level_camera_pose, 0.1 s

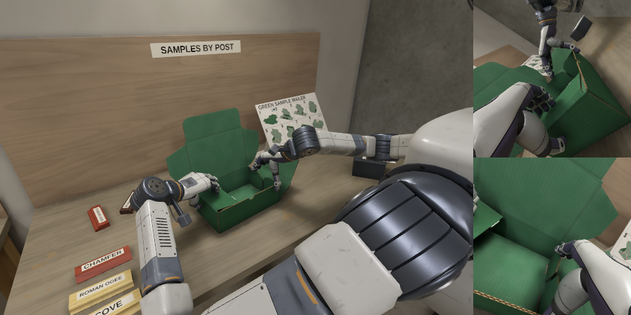R 79 429 719, -23 97 4, -52 -15 84, 96, tips 15 -20 118, 21 113 121, 2 113 122, -13 115 117, -28 109 99. L -114 432 617, 13 84 53, -71 45 -54, 55, tips 15 -12 124, 22 -83 125, 4 -81 125, -12 -82 122, -28 -84 109. Base. Camera 508, -2 43 90, 100 5 0
R520607430477597504448485584096t500500500i500500500m500500500r500500500l500500500 L471608404513584553429545446055t500500500i500500500m500500500r500500500l500500500 B500500500

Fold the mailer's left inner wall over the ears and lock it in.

R520609429479598501447488584096t500501500i500504497m501492501l499503497 L471609404511585552428543445052i500505500
